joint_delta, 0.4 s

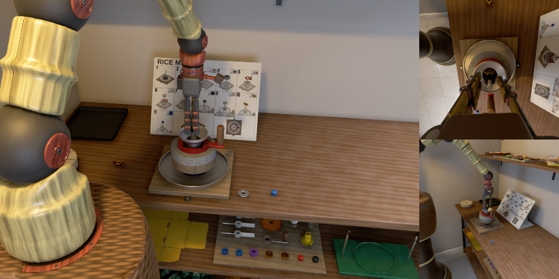R joints 28 31 29 79 0 39 -106, 590 -296 194, 0 0 -100, 98 -22 0, 41. Torso joints 393. Base. Camera -502 -225 840, 84 -10 -54, -11 -99 1

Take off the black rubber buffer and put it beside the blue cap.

R500499500500499499501459 B500500500
